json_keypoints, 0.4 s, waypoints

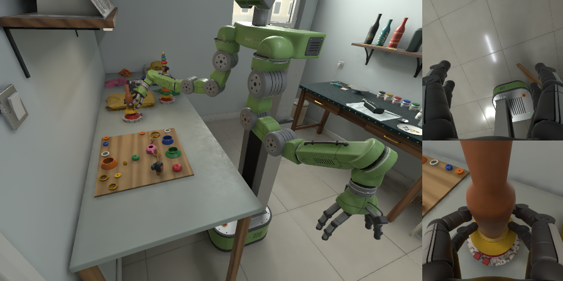R 613 -490 102, 70 42 -57, 51 -86 -1, 34, tips 18 -27 145, 18 24 145, -18 33 146, -18 -33 146. L 29 659 124, -2 19 -98, 93 -36 -9, 126, tips 18 74 147, 18 -74 147, -18 -74 147, -18 74 147. Base. Camera 556 833 664, -31 -77 -56, -94 35 4
{"right": {"points": [528.9, -540.5, 170.8, 599.6, -466.8, 102.3, 627.1, -513.6, 101.8], "thumb": [18.4, -26.5, 145.3], "index": [18.4, 23.7, 144.9], "middle": [-18.4, 33.3, 146.2], "ring": [-18.4, -32.9, 146.2]}, "left": {"points": [32.2, 636.1, 242.2, 97.4, 632.7, 117.7, -38.6, 684.5, 130.9], "thumb": [18.4, 74.0, 146.6], "index": [18.4, -74.1, 146.5], "middle": [-18.4, -74.1, 146.5], "ring": [-18.4, 74.1, 146.5]}, "base": [0.0, 0.0, 0.000]}

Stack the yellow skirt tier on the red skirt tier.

{"right": {"points": [528.9, -540.3, 157.6, 590.6, -451.3, 88.9, 636.3, -529.2, 88.4], "thumb": [18.4, -43.1, 146.3], "index": [18.4, 43.2, 145.9], "middle": [-18.4, 44.0, 146.2], "ring": [-18.4, -44.8, 146.2]}, "left": {"points": [32.0, 636.3, 242.2, 97.1, 632.6, 117.8, -38.8, 684.5, 130.9]}}
